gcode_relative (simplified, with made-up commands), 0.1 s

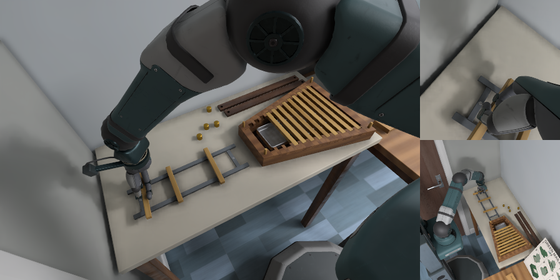R 483 414 34, -55 16 -82, 81 -14 -57, 0, tips 31 60 108, 20 42 64, 5 41 113. Base. Camera 142 357 594, 58 -25 -78, -49 -87 -9

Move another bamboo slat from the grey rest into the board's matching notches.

G91 G1 X-0.7 Y-10.9 Z5.4
